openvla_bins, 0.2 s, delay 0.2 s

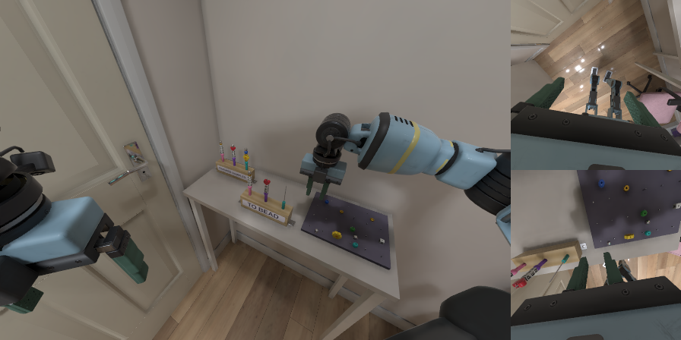R 188 73 533, 0 80 60, 88 28 -39, 30. L -211 143 212, 0 80 60, 97 -15 20, 110. Base. Camera 1338, 0 -80 -60

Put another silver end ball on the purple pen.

159 151 129 129 129 129 69 128 128 128 128 128 128 255 128 128 128
